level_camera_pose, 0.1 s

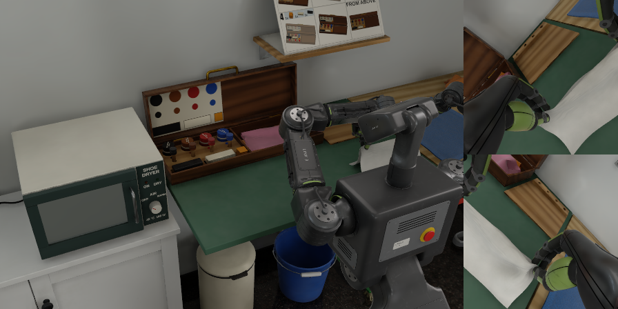R 639 955 1520, 0 100 0, -58 0 82, 0, tips 16 43 122, 24 57 125, 7 56 125, -10 43 56, -22 42 51. L 457 954 1447, 0 100 -2, 20 -2 -98, 0, tips 15 -41 126, 24 -56 126, 7 -54 127, -10 -42 56, -22 -41 51. Base. Camera 1056, 0 57 82, 100 0 0
R660739630500600500442500582000t500500500i500500500m500500500r500500500l500500500 L614738612500600498520498402000t500500500i500500500m500500500r500500500l500500500 B500500500

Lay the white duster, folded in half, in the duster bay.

R659731630500600499443501582000t501507497i498493498m499494497 L613731612500600499519499402000t501481493i498508497m499511495
